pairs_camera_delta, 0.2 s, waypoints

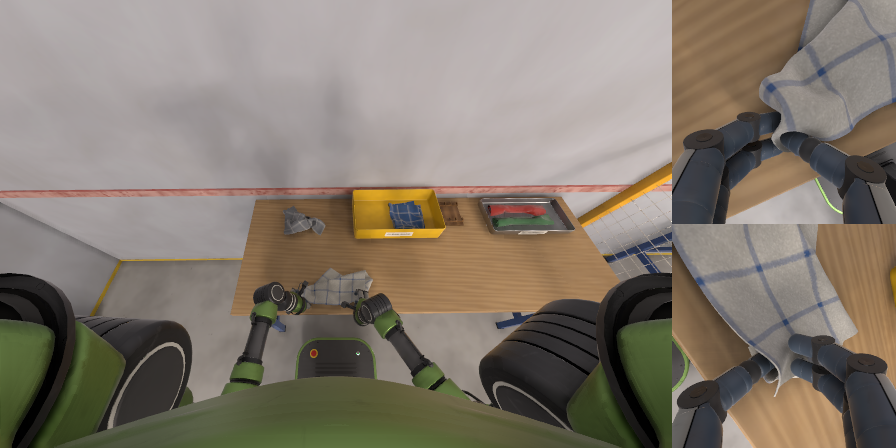R 91 304 921, -6 -11 99, 30 -95 -9, 9, tips 0 -14 146, 12 12 147, -12 12 147. L -141 303 920, 5 17 98, 83 54 -14, 0, tips 0 5 141, 12 -8 144, -12 -6 144. Base. Head 0 58. Camera 978, 0 -53 -85

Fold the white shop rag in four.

R: position x=+0 y=+1 z=-1 rotation rx=+0.2 ry=+0.0 rz=+0.1 grip=+6 thumb thumb_x=+0 thumb_y=-4 thumb_z=+0 index index_x=+0 index_y=+4 index_z=+0 middle middle_x=+0 middle_y=+4 middle_z=+0 | L: position x=+0 y=+0 z=+0 thumb thumb_x=+0 thumb_y=-19 thumb_z=-12 index index_x=+0 index_y=+18 index_z=-9 middle middle_x=+0 middle_y=+17 middle_z=-8 | base forward=+0 left=+0 turn_left=+0.0
